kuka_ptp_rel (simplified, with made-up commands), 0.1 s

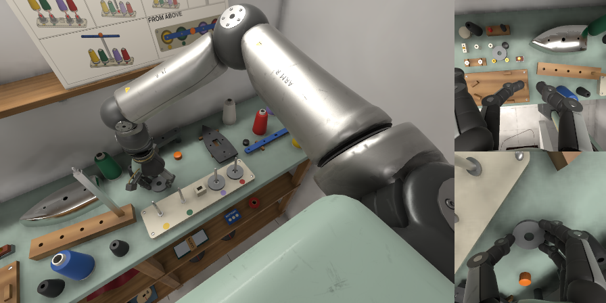R joints 102 9 -121 90 -60 10 126, 532 -32 18, 2 0 -100, 70 71 1, 49, tips 0 -36 145, 23 23 146, 0 31 146, -23 21 147. L joints 142 69 -131 124 -75 7 -137, 490 360 213, 30 -4 -95, -14 -99 0, 20, tips 0 19 145, 23 -102 129, 0 -18 147, -23 -102 129. Torso joints 689. Base. Camera 119 -39 610, 53 -34 -78, -54 -84 0

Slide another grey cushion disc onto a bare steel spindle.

R: PTP_REL {A1 0.67, A2 0.32, A3 0.52, A4 0.63, A5 -0.58, A6 0.34, A7 0.22}
R: GRIP(34.5)
L: PTP_REL {A1 0.04, A2 0.04, A3 0.01, A4 0.05, A5 -0.04, A6 0.00, A7 0.02}
L: GRIP(19.9)
